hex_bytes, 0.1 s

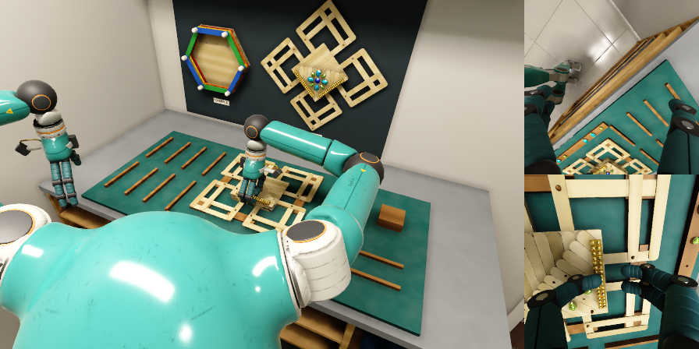R -14 652 738, -4 99 -11, -42 -11 -90, 23, tips 0 -21 129, 12 20 131, -12 20 130. L -477 525 650, 0 100 1, -31 -1 95, 126, tips 0 88 138, 12 -86 139, -12 -87 139. Base. Camera 1507, 1 60 80, 100 -2 0

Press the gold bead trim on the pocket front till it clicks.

7E180581E800800800D13800800800800800800800800800800800800800800800000800800800800800800800800800800800800
